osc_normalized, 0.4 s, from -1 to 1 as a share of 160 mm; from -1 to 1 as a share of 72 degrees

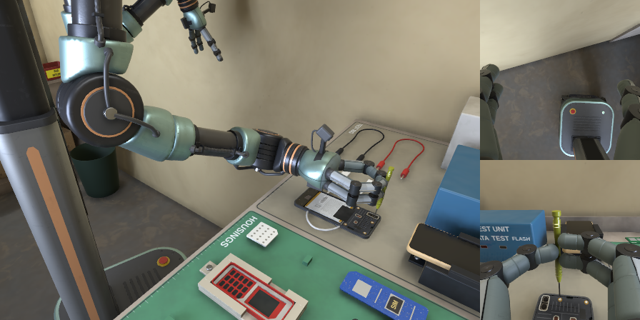R 366 -512 87, 40 -91 -1, -91 -40 3, 0, tips 0 -10 130, 12 6 131, -12 6 131. L 440 243 160, 37 0 -93, 0 -100 0, 126, tips 0 75 145, 12 -74 147, -12 -74 147. Base. Camera -75 -741 398, 47 72 -51, 84 -55 0

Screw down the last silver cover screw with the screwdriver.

[0.018, 0.004, 0.008, -0.001, -0.005, 0.491, 1.00, 0.000, 0.000, 0.000, 0.000, 0.000, 0.000, 0.000, 0.000, 0.000, -0.004, -0.001, 0.002, 0.000, 0.000, 0.000, -1.00, 0.000, 0.000, 0.000, 0.000, 0.000, 0.000, 0.000, 0.000, 0.000, 0.000, 0.000, 0.000]
